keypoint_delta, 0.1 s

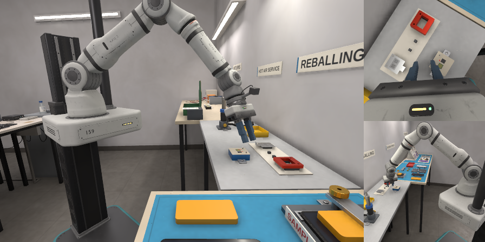R 231 199 592, 23 90 -38, -83 -3 -56, 32. Camera 1056, -1 21 98, 100 3 0

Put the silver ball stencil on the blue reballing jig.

R501500497511500526522504513
